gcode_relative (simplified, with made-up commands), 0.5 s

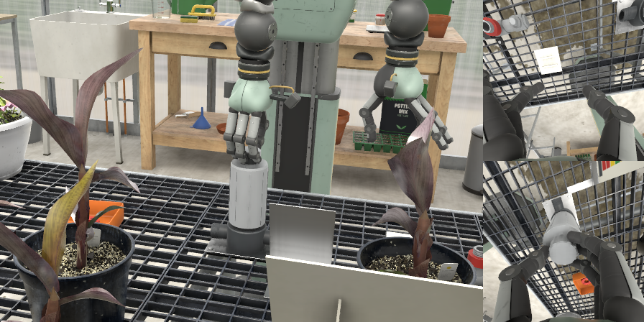R 552 -5 956, 0 -1 -100, 98 -22 0, 37, tips 0 -29 145, 23 14 145, 0 26 147, -23 14 145. L 460 259 984, 0 0 -100, -27 -96 0, 59, tips 0 39 145, 23 -102 129, 0 -37 147, -23 -102 129. Base. Camera 1621 218 1337, -92 -20 -34, -23 97 4

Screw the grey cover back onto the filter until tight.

T1 G91 G1 X0.7 Y0.3 Z-0.1 A0.3 B0.2 C18.0 S45.9
T1 M100 (thumb) 0.0 -7.2 0.3
T1 M100 (index) 0.0 7.0 0.3
T1 M100 (middle) 0.0 6.9 0.3
T1 M100 (ring) 0.0 7.6 0.2
T2 G91 G1 X0.2 Y0.4 Z0.1 A0.0 B0.0 C0.0 S59.9
